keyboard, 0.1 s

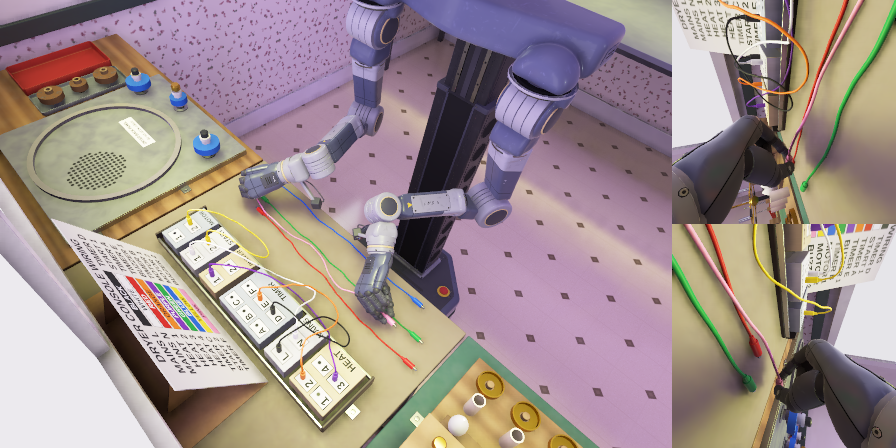R -181 881 821, -52 64 57, -75 -3 -66, 0, tips 15 36 123, 16 59 125, 7 44 65, -10 42 58, -21 41 53. L 168 880 453, 51 64 -58, 73 3 68, 0, tips 14 -36 124, 16 -58 126, 7 -45 66, -10 -42 58, -21 -41 53. Base. Camera 920, 5 78 63, 100 -7 0

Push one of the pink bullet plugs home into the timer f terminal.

R> r12 s5 k3 e1 l3 x1 L> a7 r13 w1 i3 e1 j2 x1
